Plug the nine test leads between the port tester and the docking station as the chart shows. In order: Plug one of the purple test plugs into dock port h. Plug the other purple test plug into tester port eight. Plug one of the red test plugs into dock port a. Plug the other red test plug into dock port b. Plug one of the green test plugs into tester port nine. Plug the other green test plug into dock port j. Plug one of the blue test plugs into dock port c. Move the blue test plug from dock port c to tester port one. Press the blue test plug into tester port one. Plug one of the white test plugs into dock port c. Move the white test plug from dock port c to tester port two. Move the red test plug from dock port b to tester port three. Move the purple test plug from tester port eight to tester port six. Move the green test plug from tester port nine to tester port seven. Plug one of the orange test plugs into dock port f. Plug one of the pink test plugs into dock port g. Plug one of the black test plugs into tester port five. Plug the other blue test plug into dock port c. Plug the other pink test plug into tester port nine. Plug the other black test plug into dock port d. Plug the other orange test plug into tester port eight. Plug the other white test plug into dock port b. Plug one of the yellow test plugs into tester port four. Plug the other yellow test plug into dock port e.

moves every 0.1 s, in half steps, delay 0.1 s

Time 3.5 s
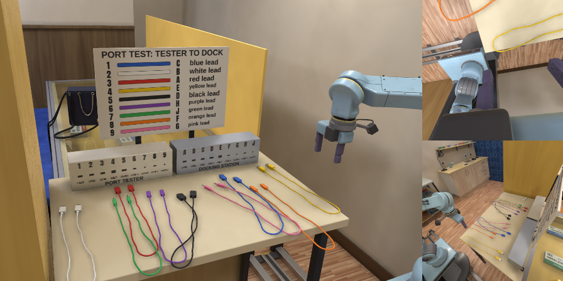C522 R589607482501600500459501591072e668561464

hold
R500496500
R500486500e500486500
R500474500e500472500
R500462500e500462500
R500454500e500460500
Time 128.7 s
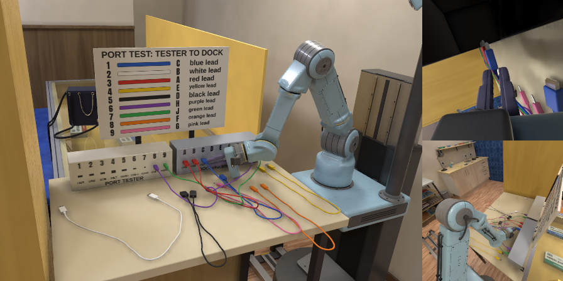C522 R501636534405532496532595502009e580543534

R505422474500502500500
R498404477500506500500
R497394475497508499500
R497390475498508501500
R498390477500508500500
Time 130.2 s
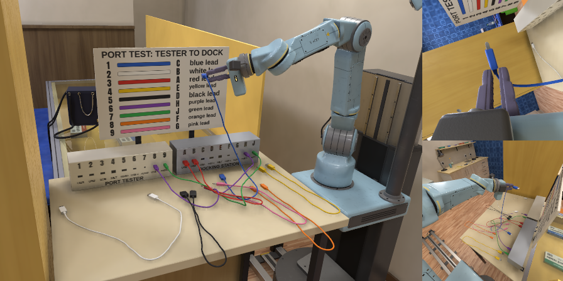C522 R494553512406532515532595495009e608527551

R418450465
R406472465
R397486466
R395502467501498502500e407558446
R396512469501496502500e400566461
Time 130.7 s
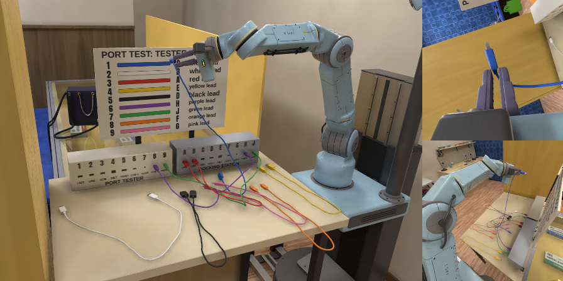C522 R468547502407532515532595494009e586540535

R399524470501494502500e391570484
R401536476501492502500e390578497
R407548480501492502500e399582498
R414562481500490500500e409586496
R423574484500488500500e427578500
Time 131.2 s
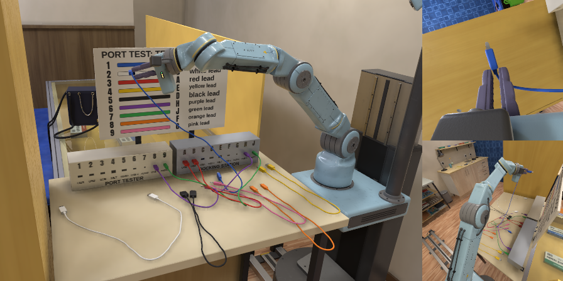C522 R442558495406533509532595497009e558562532

R434586489501488502500e447562501
R445594491501488502500e467540504
R457598493500486500500
R467604498500486500500
R470610501500486500500
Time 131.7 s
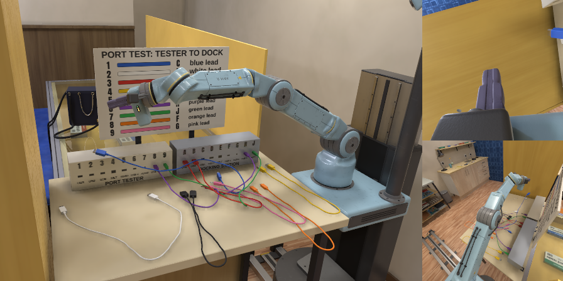C522 R428584493405532498532595500000e549573533

R474610499500486500500
R473610502500486500500
R474606499500486500500
R474608499500486500500
R474606499500486500500e480566475
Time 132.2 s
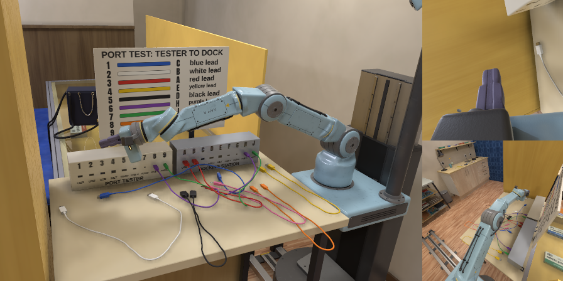C522 R421613493406532486531595504000e544583530

R471604498500488500500e476578481
R466580496500492500500e465578509
R464558496500494500500e455578534
R465544505500496500500e460578541
R474534510
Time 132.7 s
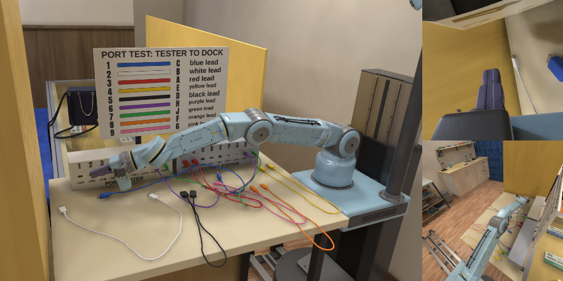C522 R412634493408532479531595507000e534604533

R483520511
hold
hold
hold
hold
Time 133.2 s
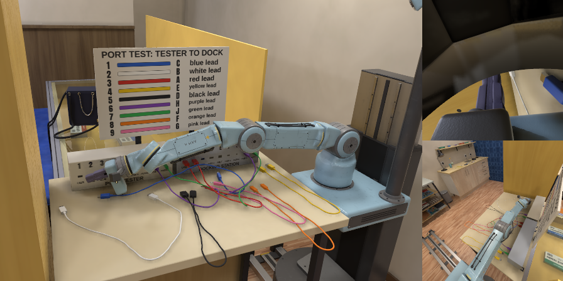C522 R410637494408532478531595507000e532610536

hold
hold
R507482497500500500525
R516462492
R531444486
R540446487
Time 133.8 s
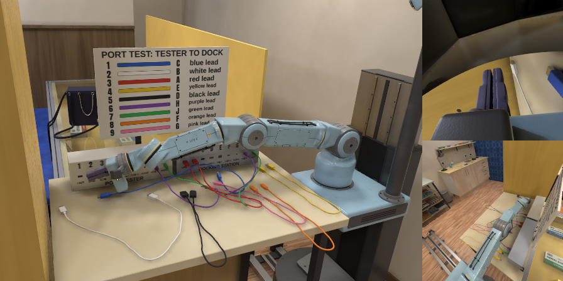C522 R412631493408532478531595507013e536600533

R543448490
R538460492
R521478494
hold
hold
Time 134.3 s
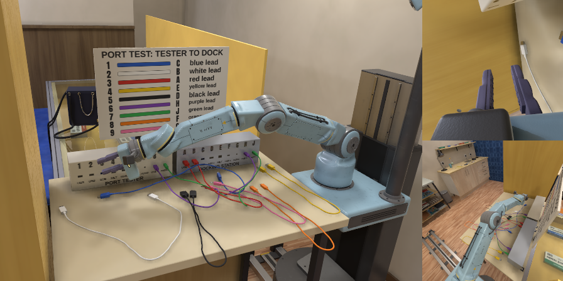C522 R421621490408532478531595507025e544587525

hold
hold
hold
R502500499
R504498499499498498500
R507496495499496498500
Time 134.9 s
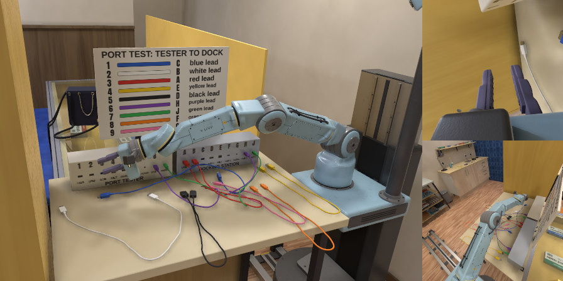C522 R421621490408532478532595507025e544587526

R507496495
R509498490499496498500
R512496491499492498500
R514494492499492496500
R518496487499492496500e510480503
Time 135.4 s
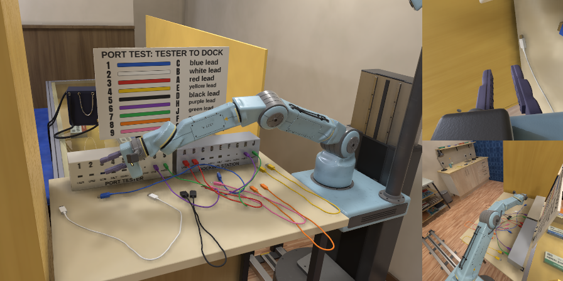C522 R424620488410534473533594508025e546583527

R519494488499490496500e512480498
R524498484500488494500e511476502
R527498486499488492500e511474507
R532500483498488490500e513474506
R538502481499486487500
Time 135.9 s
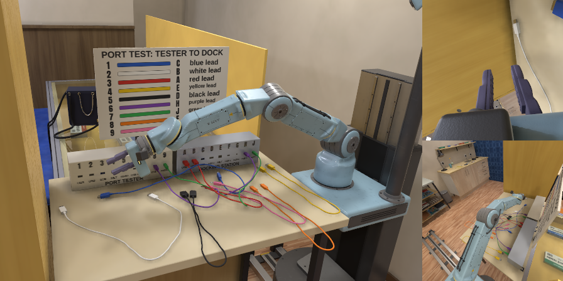C522 R431619484415539463538592510025e549577527

R542504482499484487500
R545506483501484487500
R549508482503484484500e517468506
R555508481502484482500e517468511
R560512484503484480500e519466512
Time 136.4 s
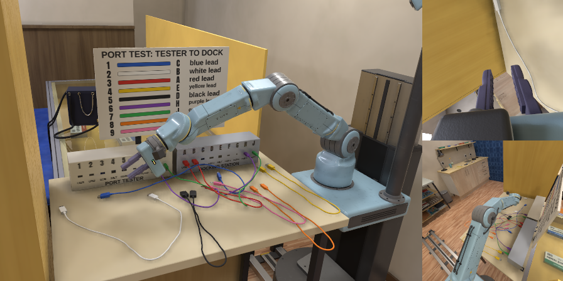C522 R444621479428550452548586518025e554568529

R563514487505484479500e521468509
R567514490507484478500e523468509
R574516491508484476500e525468510
R577518494510486475500e525468510
R577518499510488477500e526470512
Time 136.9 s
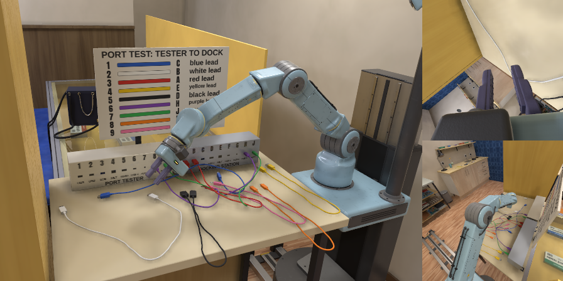C522 R463625477448567447561573531025e560559532

R581518504512488476500e526468512
R581516510514488475500e526470512
R582516514516488475500e526472512
R582516518519490476500e527472513
R577514522520492480500e527474513
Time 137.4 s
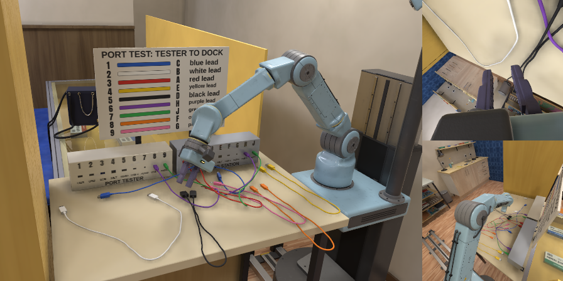C522 R486629480470583453571553547025e567551536

R577512528522494479500e527474513
R574510532523494481500e526476512
R568508534523496483500e524476512
R565508535524496484500e524478512
R558504536523496487500e524480512
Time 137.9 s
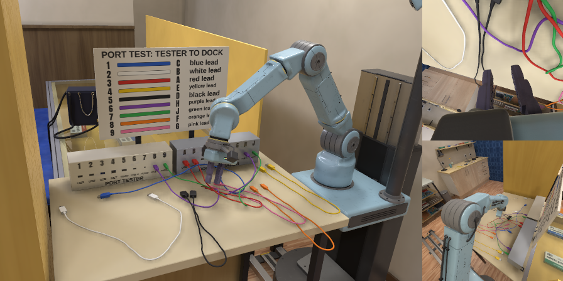C522 R505631489486595471575529559025e574544540

R555502537522498490500e524482512
R548502537522500491500e523484510
R544500537521498494500e521486509
R541498534519498495500e519486510
R534498534518500497500e516488509
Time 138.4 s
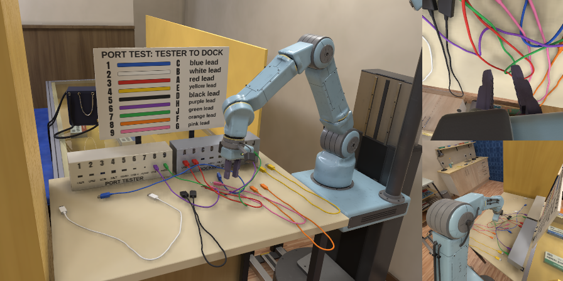C522 R518631499493599490575512565025e581539544

R528498530518500497500e514490508
R525496527516500498500e514492508
R520496525513500499500e513492506
R517496521511500500500e510492505
R515498516511500500500e508494503
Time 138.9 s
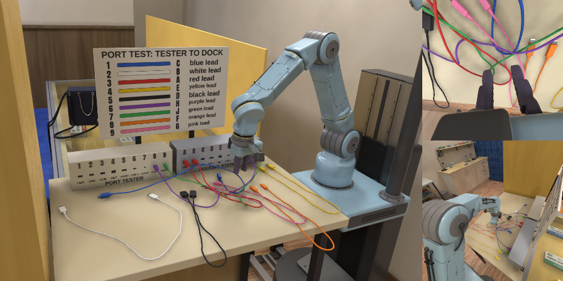C522 R525630506493600504575503566025e584536546

R509498512
R507498508504500500500
hold
hold
hold
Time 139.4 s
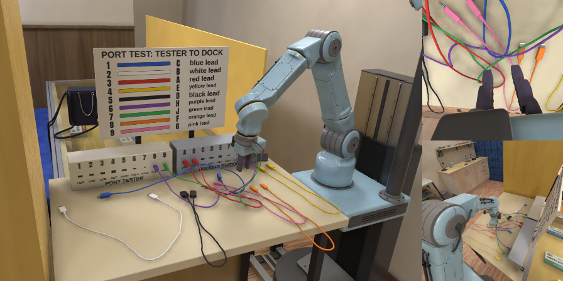C522 R526630508493599507575500566025e586536546

R465494492497502503540
R429488482493504509540
R404484479489506515540
R396480475486506518539
R388478474483508522500
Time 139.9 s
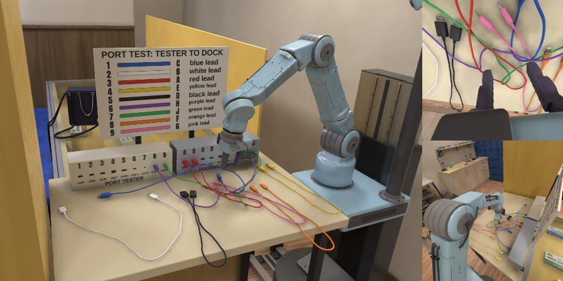C522 R507627503484599500577513562059e578541544

R390478475481508524500
R391478477479508525500
R392482479479510525500
R392486479478510527500
R396490480478508527500
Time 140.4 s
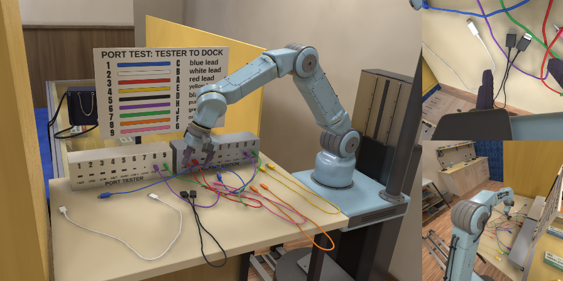C522 R478622497462591485576540551072e566549542

R397494481478508527500
R399494481480510527500e451546499
R398496479479510525500e447554496
R400498480481508524500e448562492
R404500479484506521500e446570488
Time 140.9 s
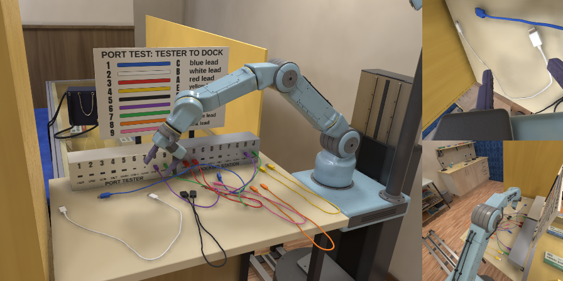C522 R450621491441576474568565535072e552563540

R413502479487504518500
R428502485490504514500
R444504489493504509500
R471502492496502506500
hold
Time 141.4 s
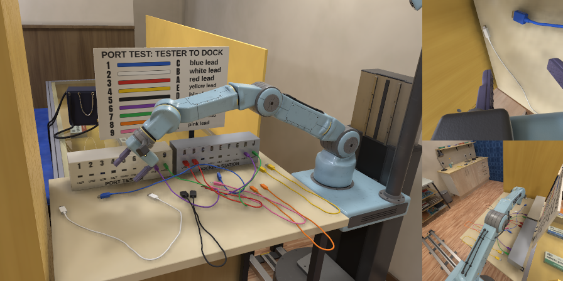C522 R433622488433568470562574527072e542580537

hold
R500500500
R496504501
R478522510
R460544517
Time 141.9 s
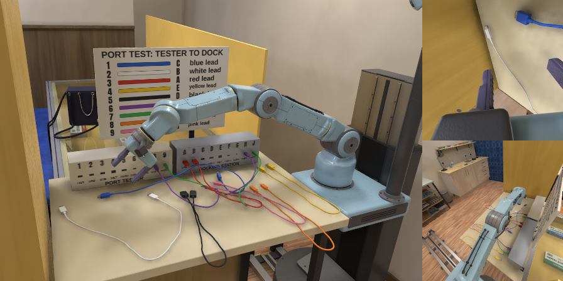C522 R431623488432567470561574527072e540583537

R454554520
R456550519
R469544514
R485540506
R498518501499498503500
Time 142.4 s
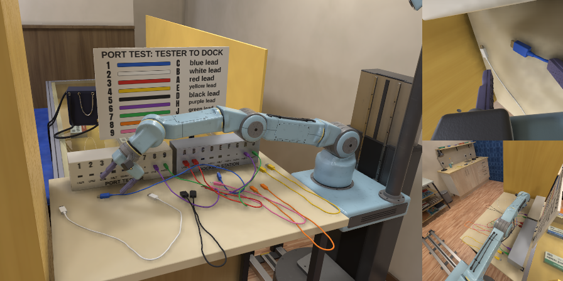C522 R422636492432567470562574527071e533603538

hold
R505508490500500500500
R513508478
R524508461500500496500
R530510450502500493500
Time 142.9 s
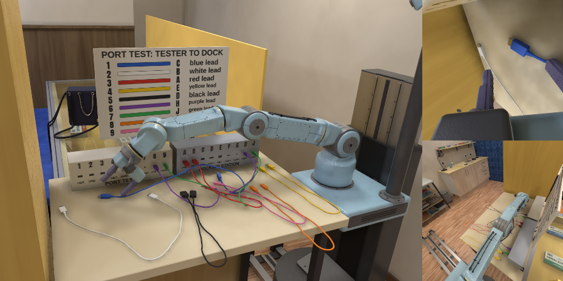C522 R425636489433568470562573528070e534599536

R534512449503500490500
R540512448504502488500
R545514455503502486500
R549514460503500486500
R551514470505500485500
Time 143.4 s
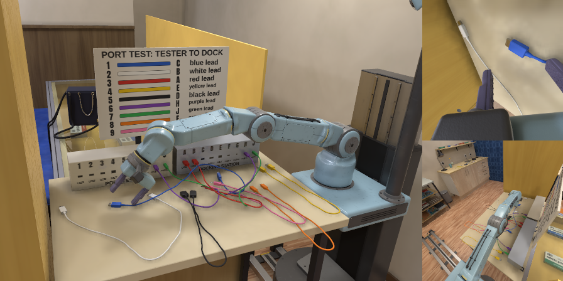C522 R436638477440575473569566531069e539596529

R555514477506502487500
R554514486504502488500
R552512491503500490500
R543512494502500493500
R535510495500500494500
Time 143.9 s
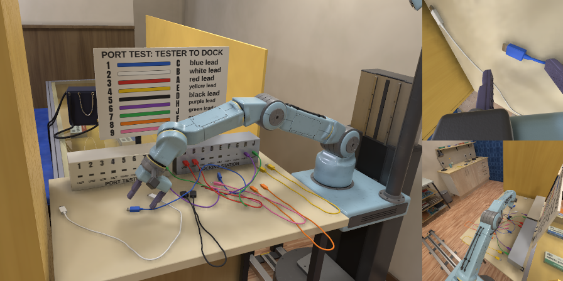C522 R449639474447581476574558534069e546583526

R520508497500502496500
R508508499
hold
hold
hold
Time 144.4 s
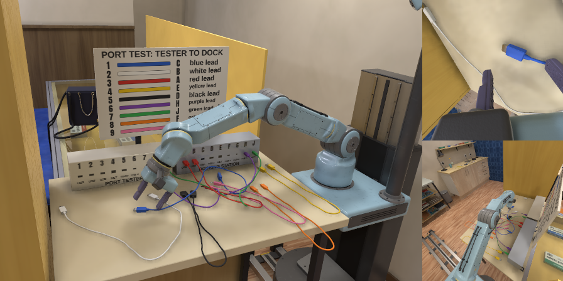C522 R451640474448582477575557533069e547581525

hold
R511488500504494499460
R519474504508488499460
R517474504513480501460
R511486502518474502466
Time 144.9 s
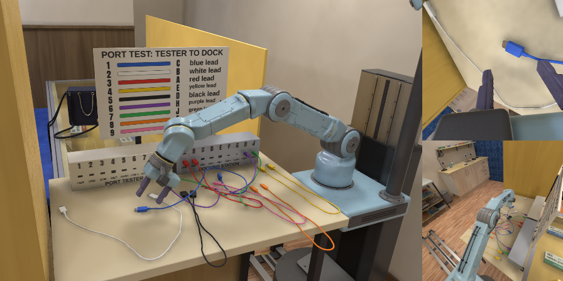C522 R454636474450584478572554543045e549578527

R508494499520472503500
R510494498522470502500
R510496498522470500500
R509498501522472500500
R509498501522472502500
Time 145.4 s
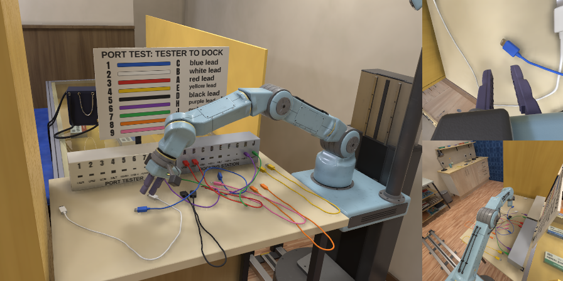C522 R457634474455587481555544571025e548578527

R511500500522470502500
R511500500520470501500
R511500500520470501500
R511500500522472500500
R511500502522472502500
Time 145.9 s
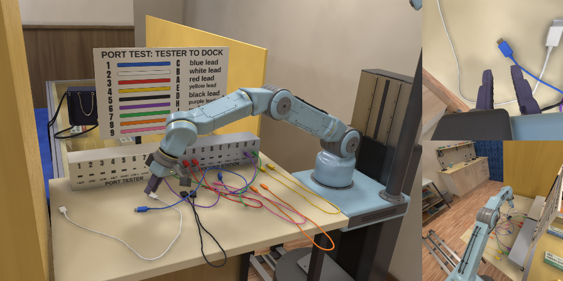C522 R460634474458590486531528591025e549578526

R511502502522472502500
R511502502520470501500
R511504502522470500500
R512502504522470502500
R516502503522470502500
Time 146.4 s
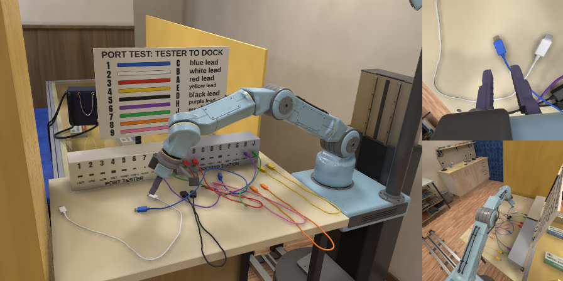C522 R463635475459591493503509600025e550577525

R515502505520474501500
R510502503511484500500
hold
hold
R478524498500498500500
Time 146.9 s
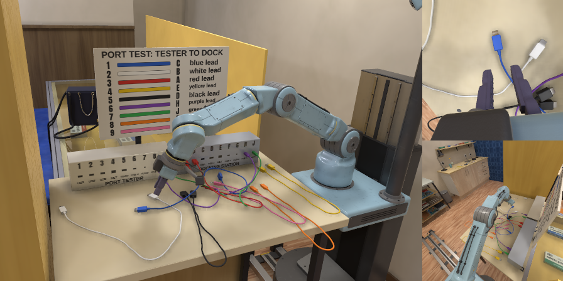C522 R465635476459591495490500599025e551575525

R458548497500494500500
R451562495500494500500
R460552496501496502500
R473546497
R485536499
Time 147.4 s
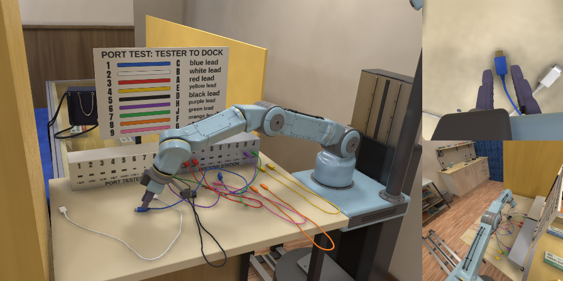C522 R455649475459591495486500599025e543593523

R496516500
hold
R500502500500498500500
hold
hold
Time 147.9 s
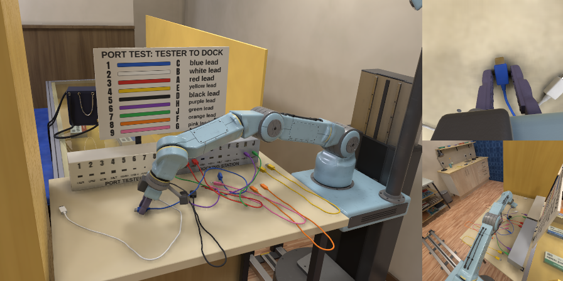C522 R454651475459591494485500599025e543595523

R500502500500500500475
hold
hold
hold
R502498499
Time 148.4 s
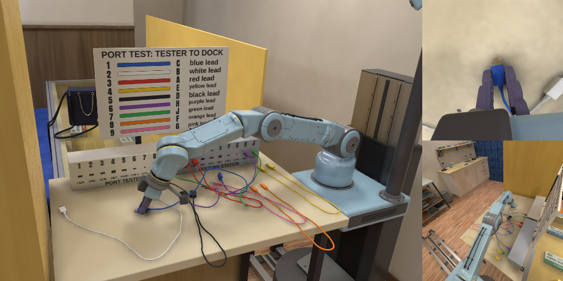C522 R454651475459591494485500599016e543595523

R511474502500502500500
R525446503500506500500
R537420507500518500500e528430506
R544418509500528500500e537430501
R553430516500534500500e547424499
